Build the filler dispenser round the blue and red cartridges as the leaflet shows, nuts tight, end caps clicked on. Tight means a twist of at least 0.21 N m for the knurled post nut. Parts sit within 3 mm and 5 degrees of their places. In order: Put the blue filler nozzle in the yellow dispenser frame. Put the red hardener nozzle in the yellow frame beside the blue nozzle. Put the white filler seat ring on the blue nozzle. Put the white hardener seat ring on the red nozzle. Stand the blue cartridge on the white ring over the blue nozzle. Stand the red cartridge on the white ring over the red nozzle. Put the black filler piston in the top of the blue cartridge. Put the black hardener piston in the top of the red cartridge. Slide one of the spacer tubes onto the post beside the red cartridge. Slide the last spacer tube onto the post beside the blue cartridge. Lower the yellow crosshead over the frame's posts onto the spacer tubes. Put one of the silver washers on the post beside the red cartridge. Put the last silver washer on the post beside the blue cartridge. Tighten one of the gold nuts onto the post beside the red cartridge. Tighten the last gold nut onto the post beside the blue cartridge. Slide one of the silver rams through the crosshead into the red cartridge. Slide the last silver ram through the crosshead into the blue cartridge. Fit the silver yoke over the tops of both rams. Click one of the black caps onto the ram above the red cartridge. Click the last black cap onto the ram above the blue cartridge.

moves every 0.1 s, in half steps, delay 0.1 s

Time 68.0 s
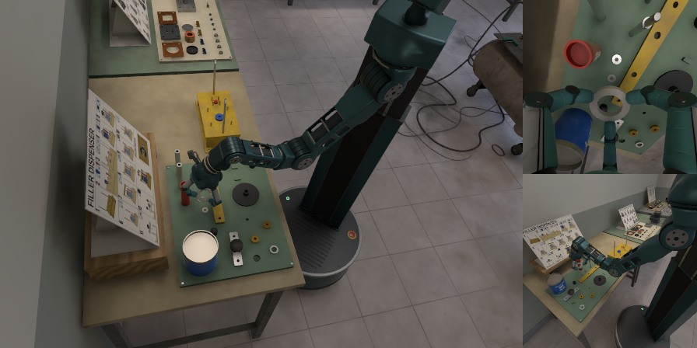C553 R490772428499600499599501511051t500466641i529517638m471517638e564741452

R500476603501530499500
R493480607501532499500
R487486610501532499500
R483494611501530499500
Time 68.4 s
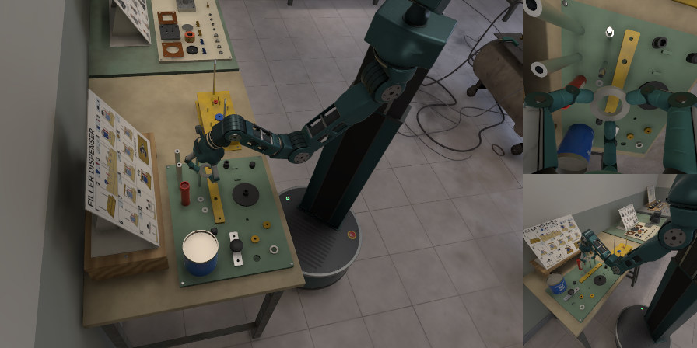C553 R489767449499600500599501490051t500466641i529517638m471517638e563742459

R478498610501528499500
R476500610500528500500
R473502607501528501500
R471504608501526501500
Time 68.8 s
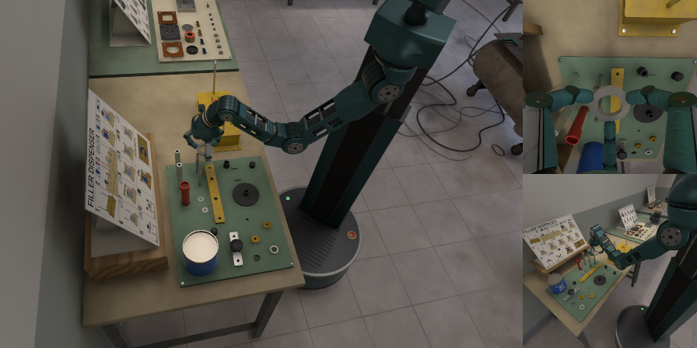C553 R485766472500600499595500470051t500466641i529517638m471517638e560741469

R473508607503526500500
R473510607501526501500
R476514607500524500500
R478514607500524500500
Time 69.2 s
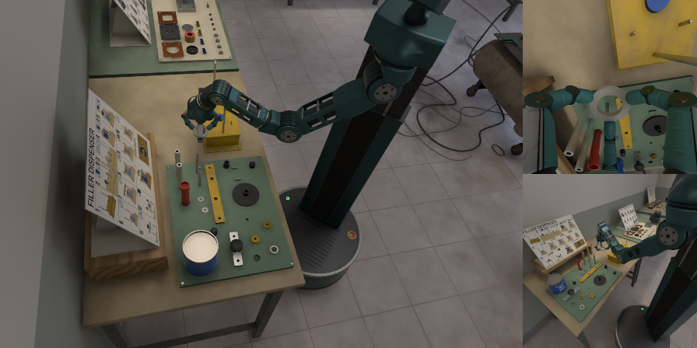C553 R479768494500600500588500453051t500466641i529517638m471517638e556737478

R485514609501524501500
R497514609501526501500
R518512599501524501500
R541510586501524501500
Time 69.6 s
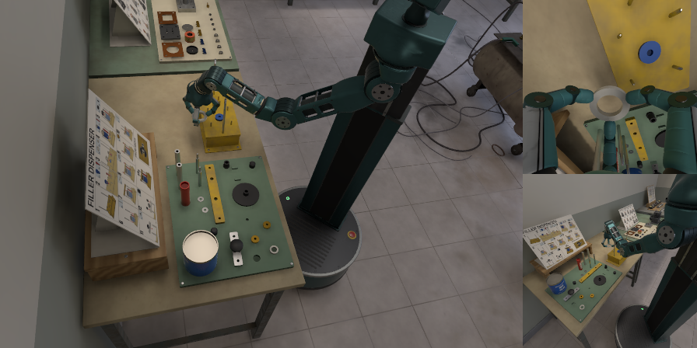C553 R477772516500600500578500438051t500466641i529517638m471517638e553732488

R567512558503520500500
R580514531503516500500
R569518511500512500500
R547518502
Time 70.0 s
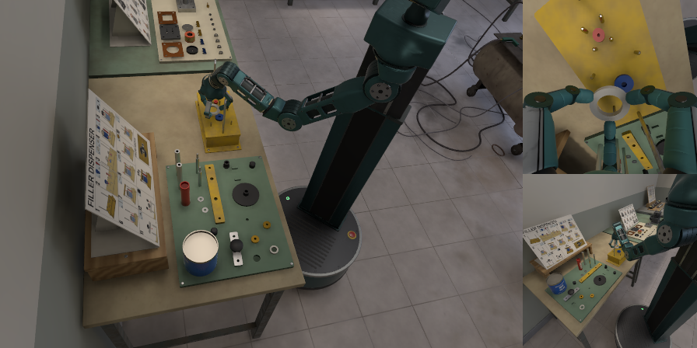C553 R490774527499600501570501428051t500466641i529517638m471517638e560738492

R523514500
R507506499501500499500
hold
hold
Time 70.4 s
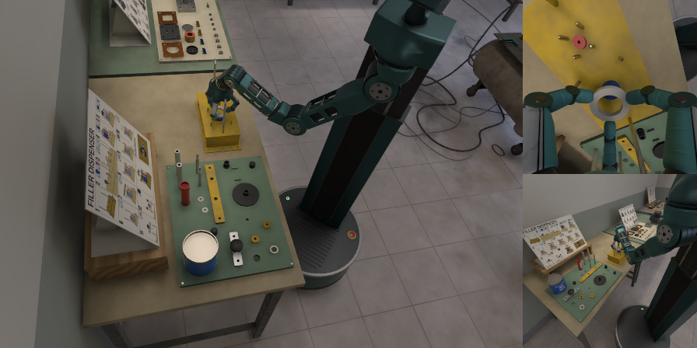C553 R495776527500600501568501427051t500466641i529517638m471517638e565742492

R503518503
R506532509499500501500
R506536509
R501526504
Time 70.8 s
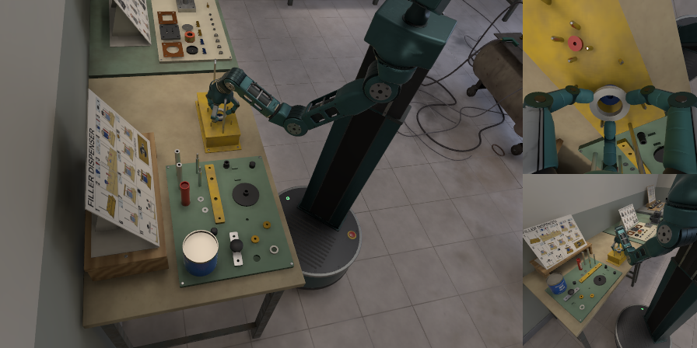C553 R495780528499600500568501427051t500466641i529517638m471517638e566743491

R501518501
R500512500
R500510500
R500510500
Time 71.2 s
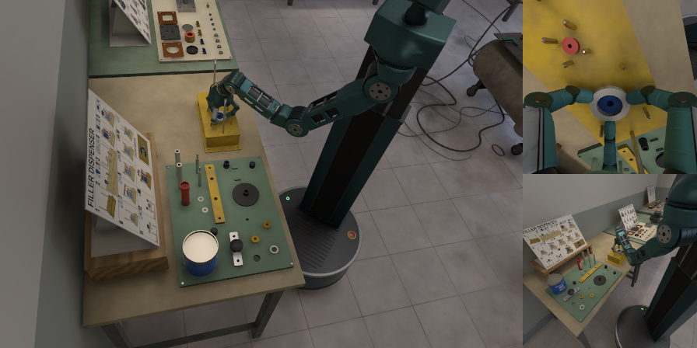C553 R495784528499600500568501427051t500466641i529517638m471517638e567744491

R501508499
R501504499
R501504499
hold
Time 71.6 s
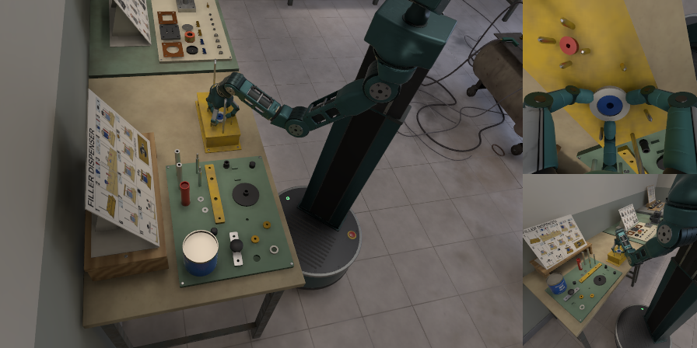C553 R495785528499600500568501427051t500466641i529517638m471517638e568744491

hold
Rt500502499i498499499m502498499
Rt500500501i499500500m501500500
Ri501500502m499500502
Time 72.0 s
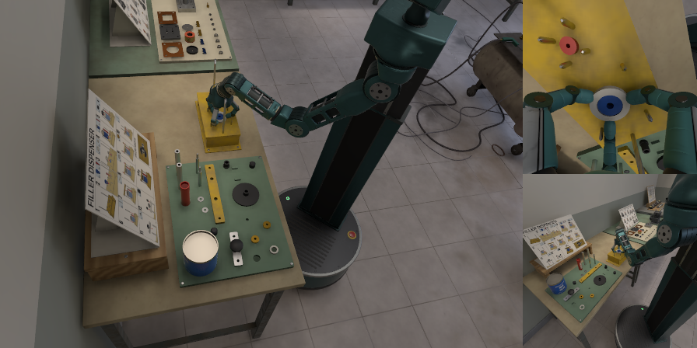C553 R495785528499600501568501427051t500466641i530517638m471517638e568744491

Rt500498503i501501503m498501503
Rt500497505i502501504m498501504
Ri502501504m498501504
Rt500492507i505503508m496503507
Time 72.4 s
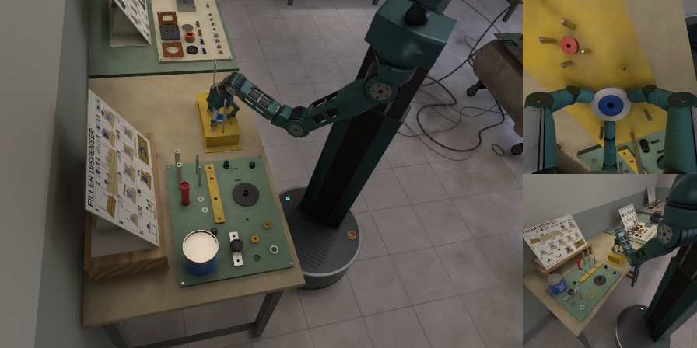C553 R495785528498600501568502427054t500466643i532518642m469518642e568744491

Rt500491506i506503509m495503507
Rt500493503i507504508m494503506
Rt500497500i508504506m494503504
Rt500501498i509505505m494503503
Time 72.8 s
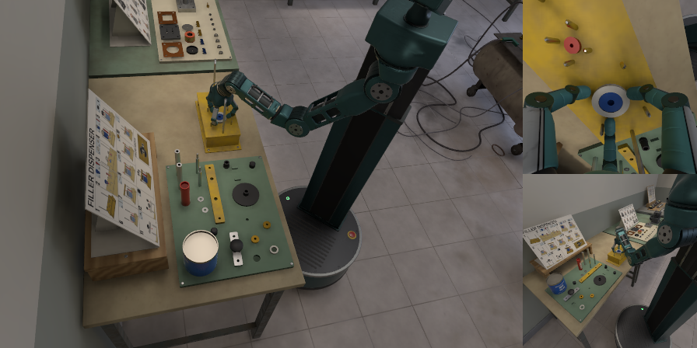C553 R495783528498600501568502427060t500459648i532518648m467519648e567743491

Rt500501500m494504503
R503512500t500499501i510506504
R503498500i511506504m493504503
R503486500t500499501i512507503m494504502
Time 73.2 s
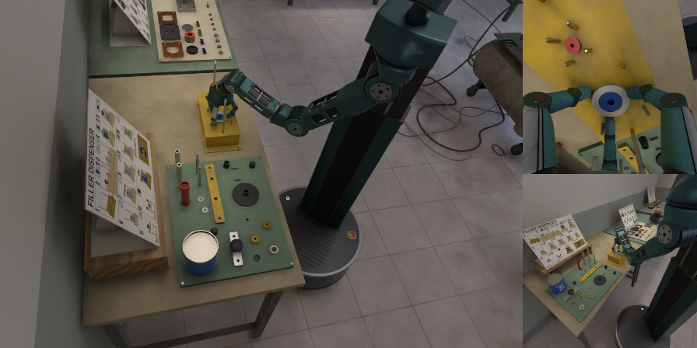C553 R495783528499600500568501427063t500459648i533519650m465520650e567743492

R503476500m497502500
R500474500i500500498m502499497
Ri494497497m504498497
Ri493496497
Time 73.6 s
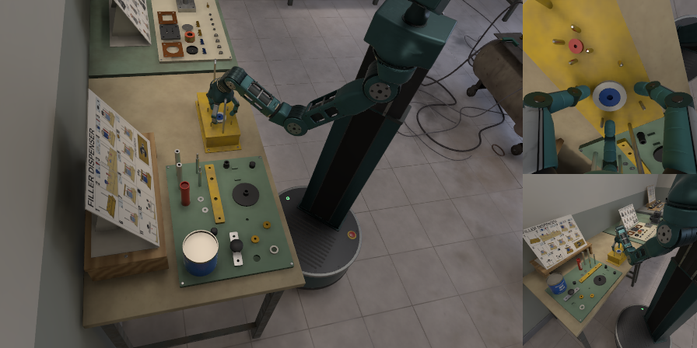C553 R496779528499600500568501427072t500458649i542524651m462522649e566743492

R500500500
hold
R496490499t500504495i495497493m506497493
R489470494t500509490i490494488m510494489
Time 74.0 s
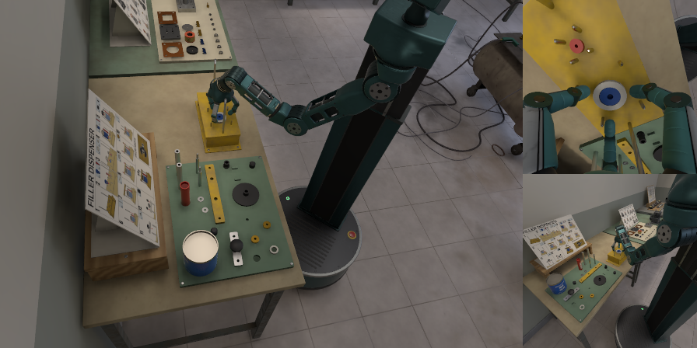C553 R496778528499600500568501427066t500459648i536521649m464521648e566743492

R473448484500498500500t500512489i490494489m510494490
R455432471500496500500t500507497i500500501m500500501
R444422459499494499500t500500502i499500502m501499501
R444416448499494499500t500495503i499499498m501499498
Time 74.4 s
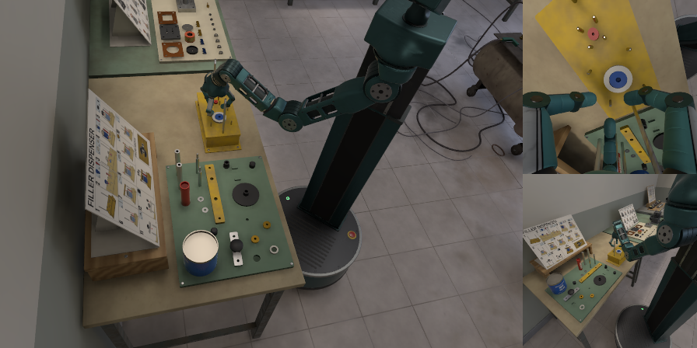C553 R489767524499600500569501428046t500470639i528516640m472516640e560738492

R453416440500494500500t500498496i499499495m502499495
R462418431500494500500t500503495i499500496
R474436422500492500500t500505496i498499499m502499499
R485464409500492500500t500503499
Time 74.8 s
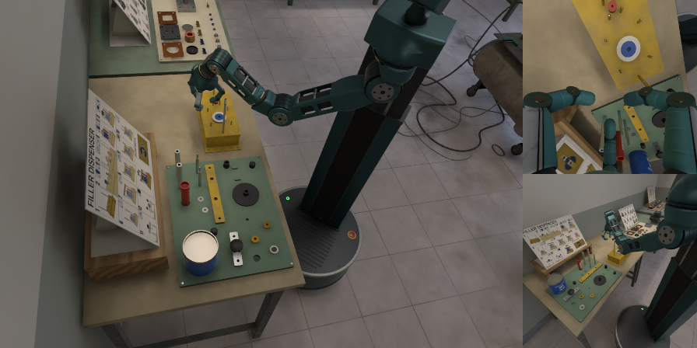C553 R480750511499600500572500431044t500469637i526515636m474515636e549728488

R495494399500492500500
R506516394500494500500t500501500m500500501
R519530393499494499500m501500500
R527534393499492499500
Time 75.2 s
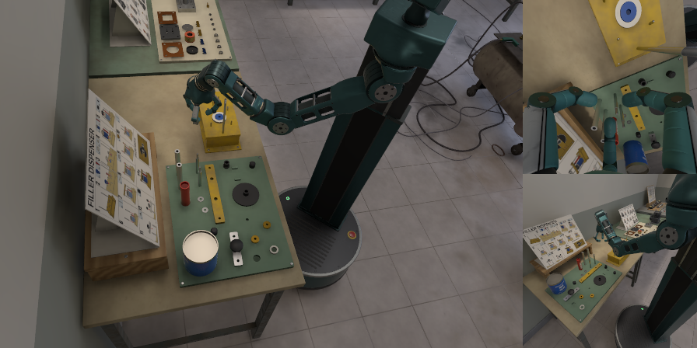C553 R479750491499600500576501435040t500471636i524514637m476514637e548728478

R536534396500492500500
R541534399500494500500
R545534400499494499500
R548534400499492499500
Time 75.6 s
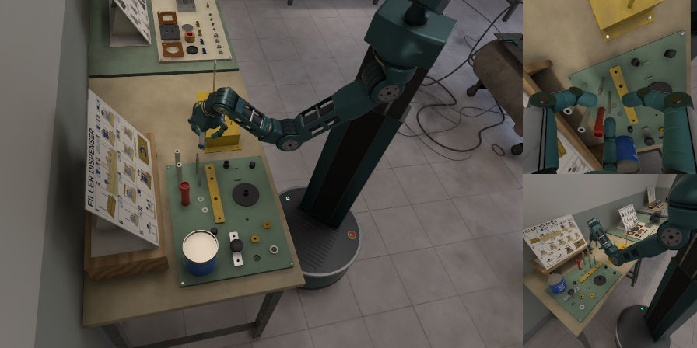C553 R487757470499600500579501439039t500472636i524514637m476514637e555736466

R551534403500492500500
R555534405500492500500
R560534406499492499500
R561534408499490499500
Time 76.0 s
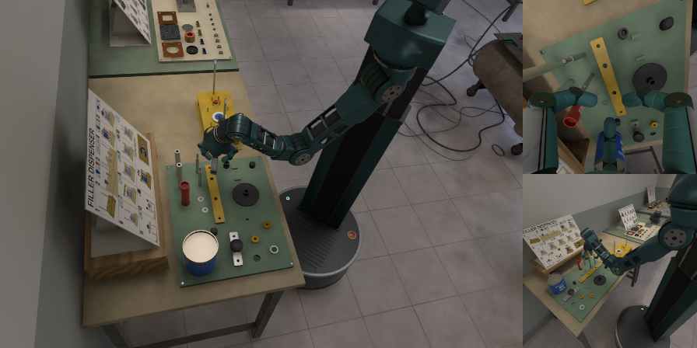C553 R498764450499600500582501443039t500472636i524514637m476514637e564742457

R564532411500490497500
R565532412501490499500
R566534413500488500500
R571534415499488499500
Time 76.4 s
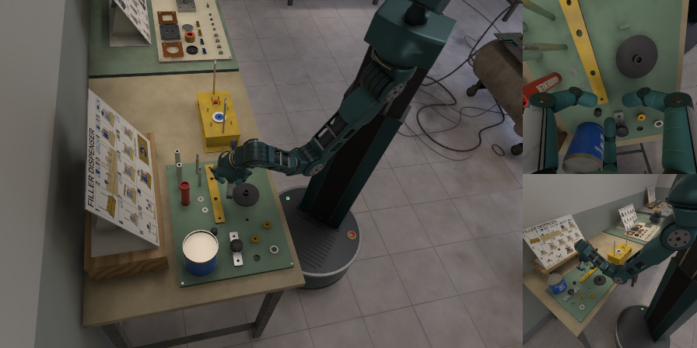C553 R511771431499600501586501449039t500472636i524514637m476514637e574747451

R572534416499486499500
R573534418499486499500
R576534421500486500500
R578534422499484499500
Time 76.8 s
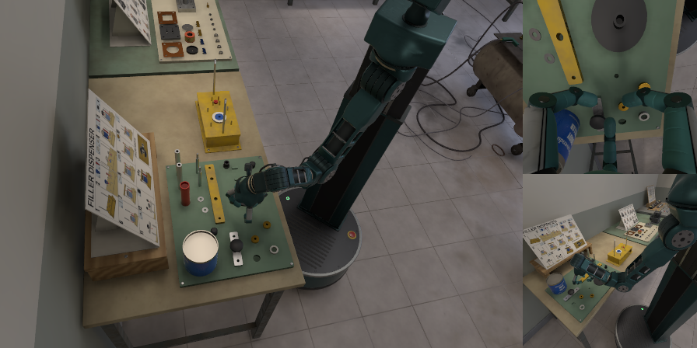C553 R526778414500600500591501458039t500472636i524514637m476514636e584750446

R579534424499482499500
R579532426499482499500
R576532435500484500500
R566532445500486500500
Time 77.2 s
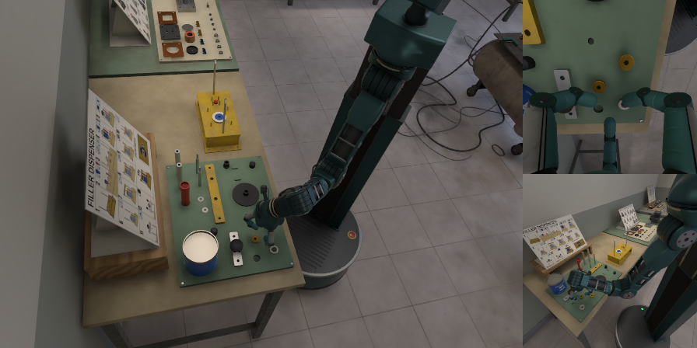C553 R542784399500600500595500469039t500472636i524514637m476514636e593752443

R547534460499490499500
R527538479499494499500
R510532493
R501516499
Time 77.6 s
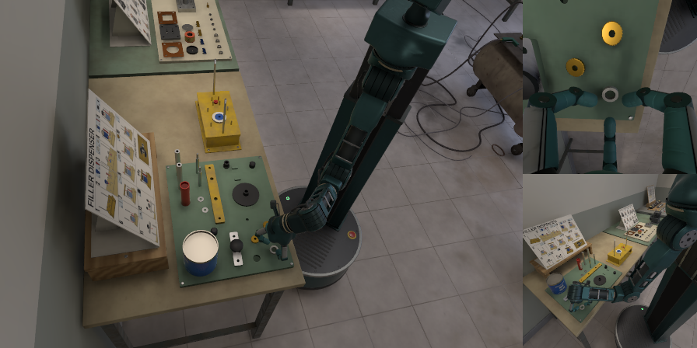C553 R550792392500600500597501475039t500472636i524514637m476514636e598753442

R500504500
hold
hold
R500510500
R499522501
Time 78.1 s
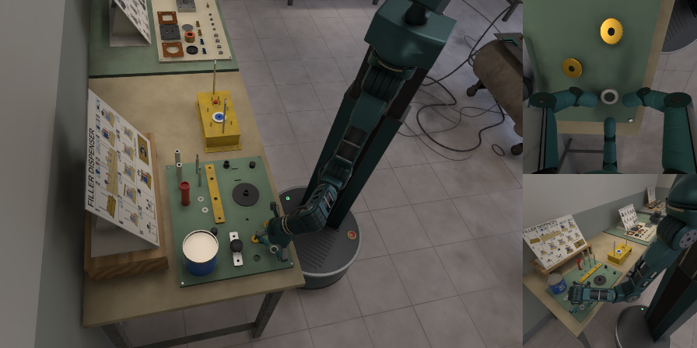C553 R551793392500600500597500475039t500472636i524514637m476514636e598753443

R499528501
R500526500
R500522500
R500516500
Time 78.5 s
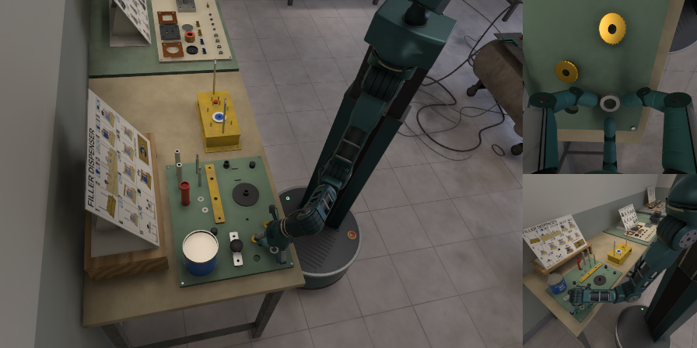C553 R551798392500600500597500475039t500472636i524514637m476514636e599754444

hold
hold
hold
Rt500505500i496497500m504497500
hold
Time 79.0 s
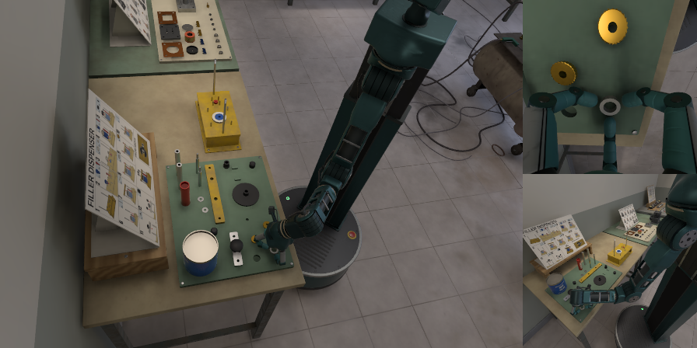C553 R550800392500600500597500475039t500472636i524514637m476514636e599754444

Ri496497500m504497500
Rt500503500i496497500m504497500
Rt500503500i496497500m504497500
Rt500503500i496497500m504497500
